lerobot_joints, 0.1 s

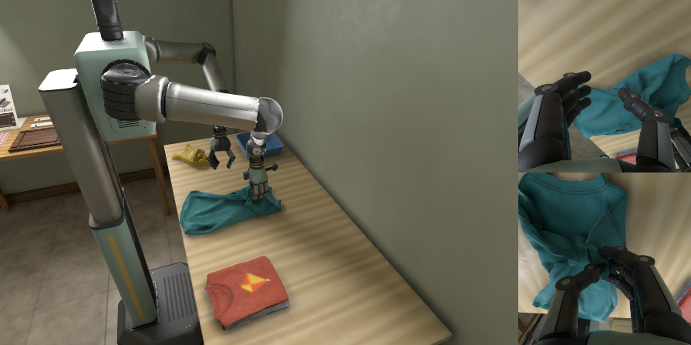R joints 81 19 -120 93 -58 -11 -117, 465 -93 99, 1 0 -100, 18 -98 0, 0, tips 0 -5 143, 23 4 144, 0 12 147, -23 4 145. L joints 82 29 -117 117 -65 -20 -37, 372 121 142, 0 0 -100, 85 -53 0, 40, tips 0 30 145, 23 -28 147, 0 -28 147, -23 -28 147. Torso joints 917. Base. Camera 134 -1022 897, 28 77 -57, 94 -34 0
{"right_j1.pos": 80.9, "right_j2.pos": 18.8, "right_j3.pos": -119.8, "right_j4.pos": 92.8, "right_j5.pos": -57.6, "right_j6.pos": -10.7, "right_j7.pos": -116.9, "right_grip.pos": 0, "right_thumb_x.pos": 0.0, "right_thumb_y.pos": -5.1, "right_thumb_z.pos": 143.1, "right_index_x.pos": 23.0, "right_index_y.pos": 3.9, "right_index_z.pos": 144.3, "right_middle_x.pos": 0.0, "right_middle_y.pos": 12.4, "right_middle_z.pos": 147.3, "right_ring_x.pos": -23.0, "right_ring_y.pos": 4.4, "right_ring_z.pos": 144.6, "left_j1.pos": 81.7, "left_j2.pos": 28.6, "left_j3.pos": -116.9, "left_j4.pos": 116.5, "left_j5.pos": -64.8, "left_j6.pos": -20.3, "left_j7.pos": -36.6, "left_grip.pos": 32, "left_thumb_x.pos": 0.0, "left_thumb_y.pos": 29.5, "left_thumb_z.pos": 145.2, "left_index_x.pos": 23.0, "left_index_y.pos": -28.4, "left_index_z.pos": 146.7, "left_middle_x.pos": 0.0, "left_middle_y.pos": -28.4, "left_middle_z.pos": 146.9, "left_ring_x.pos": -23.0, "left_ring_y.pos": -28.3, "left_ring_z.pos": 146.9, "t1.pos": 917.2, "forward.pos": 0.0, "left.pos": 0.0, "turn_left.pos": 0.0}

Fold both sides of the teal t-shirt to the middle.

{"right_j1.pos": 80.2, "right_j2.pos": 14.9, "right_j3.pos": -120.6, "right_j4.pos": 89.8, "right_j5.pos": -56.8, "right_j6.pos": -9.9, "right_j7.pos": -122.0, "right_grip.pos": 0, "right_thumb_x.pos": 0.0, "right_thumb_y.pos": 2.3, "right_thumb_z.pos": 139.7, "right_index_x.pos": 23.0, "right_index_y.pos": 1.7, "right_index_z.pos": 143.5, "right_middle_x.pos": 0.0, "right_middle_y.pos": 2.9, "right_middle_z.pos": 143.8, "right_ring_x.pos": -23.0, "right_ring_y.pos": 2.8, "right_ring_z.pos": 144.5, "left_j1.pos": 82.3, "left_j2.pos": 31.3, "left_j3.pos": -118.7, "left_j4.pos": 119.6, "left_j5.pos": -63.7, "left_j6.pos": -21.7, "left_j7.pos": -45.3, "left_grip.pos": 32, "left_thumb_x.pos": 0.0, "left_thumb_y.pos": 29.0, "left_thumb_z.pos": 145.2, "left_index_x.pos": 23.0, "left_index_y.pos": -28.7, "left_index_z.pos": 146.7, "left_middle_x.pos": 0.0, "left_middle_y.pos": -28.7, "left_middle_z.pos": 146.9, "left_ring_x.pos": -23.0, "left_ring_y.pos": -28.6, "left_ring_z.pos": 146.9, "t1.pos": 917.2, "forward.pos": 0.1, "left.pos": 0.0, "turn_left.pos": 0.0}
